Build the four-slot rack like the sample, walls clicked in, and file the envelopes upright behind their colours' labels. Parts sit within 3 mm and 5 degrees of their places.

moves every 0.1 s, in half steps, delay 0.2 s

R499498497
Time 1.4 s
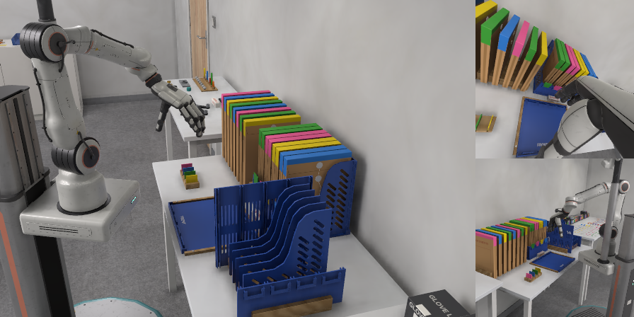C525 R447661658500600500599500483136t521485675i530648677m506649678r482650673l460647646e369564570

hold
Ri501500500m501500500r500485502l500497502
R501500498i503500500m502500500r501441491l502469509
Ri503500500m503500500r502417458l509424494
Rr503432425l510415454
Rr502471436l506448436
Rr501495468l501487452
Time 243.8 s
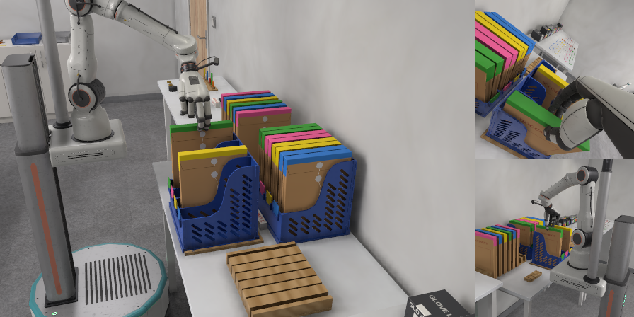C525 R468656654502600499527499404024t521541676i534587678m509587678r485561579l469559572e358549694

hold
hold
hold
R500494500
hold
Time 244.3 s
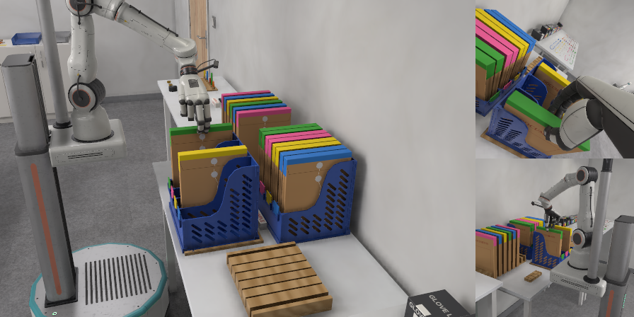C525 R468657654502600499527499404024t521541676i534587678m509587678r485561579l469559572e359549694

R500498500
R500504500
R500506500
R500504500
R500502500
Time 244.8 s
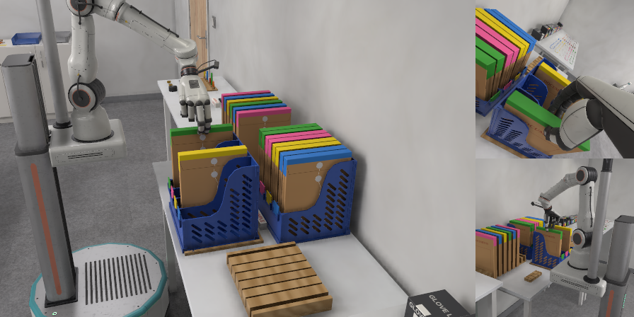C525 R468659654502600499527499404024t521541676i534587678m509587678r485561579l469559572e360549693

R500504500
R500504500
R498502499
R498500499
hold
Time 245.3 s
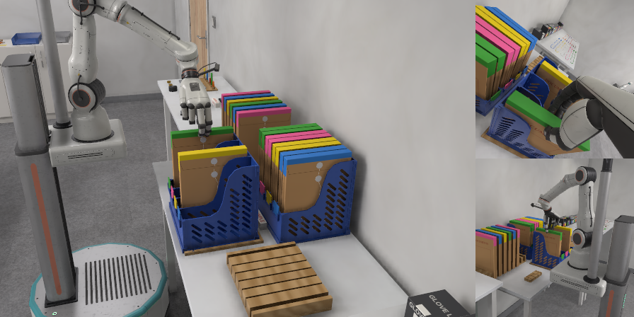C525 R469661654502600499527499404024t521541676i534587678m509587678r485561579l469559572e362549693

R498500499t500510498i499495499m500495498
Rt500500499i500499500m500499500
Rt500499500i500501500m500501500
Rt500499500i500502500m500502500
Rt500499500i500503500m500502500
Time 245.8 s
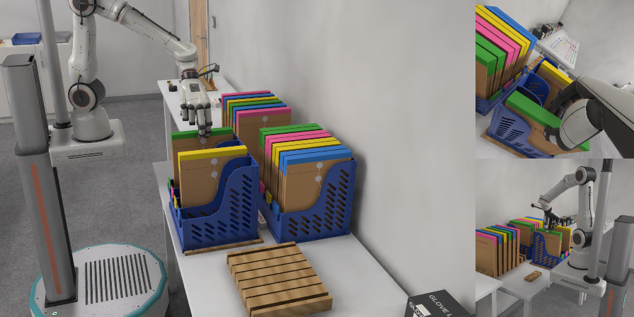C525 R469661654502600499527499404027t521539676i534588678m509588678r485561579l469559572e362550693

Rt500498500i500503500m500503500
Rt500497500i500503500m500503500
Rt500499500i500504500m500504500r500499502l500499502
Rm500504500l500500504
Rt501501500r501497508l500499505
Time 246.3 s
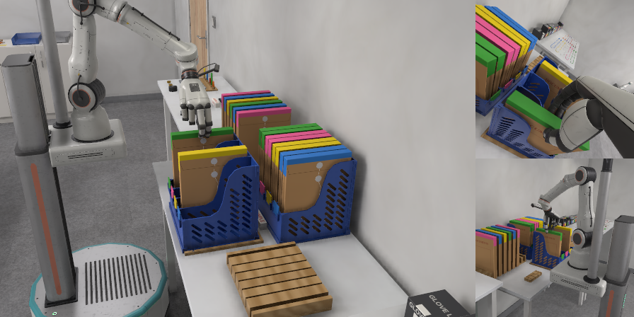C525 R469661654502600499527499404033t521537676i534592678m509592678r485561579l469559572e362550693

Ri500501500r501498505l501497508
Rr500496506
Rr500498505l501499503
Rl501500503
Rr500500503
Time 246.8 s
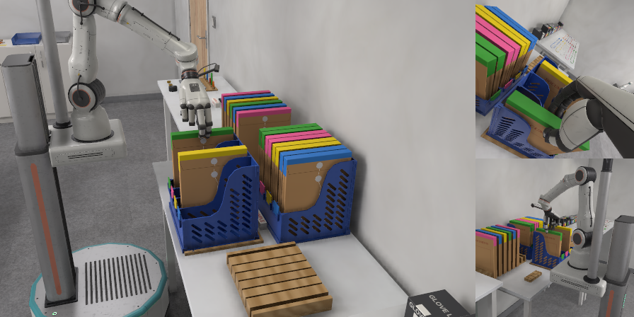C525 R469661654502600499527499404036t521537676i534595678m509596678r486556588l469556582e362550693

Rr500501502
R500500500r500501502
hold
R501500498
hold
hold
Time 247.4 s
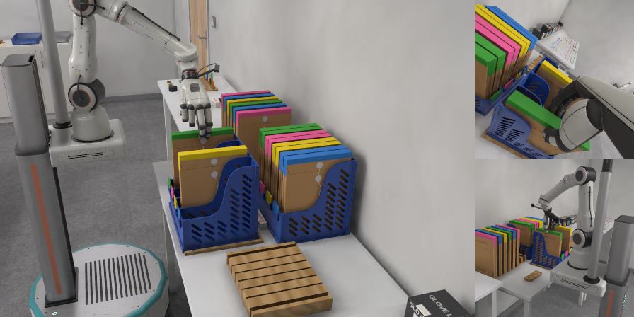C525 R469661654502600499527499404036t521537676i534595678m509596678r486557593l470556584e362550693

hold
R497484501
R497468501500498500500
R497454501
R500450504
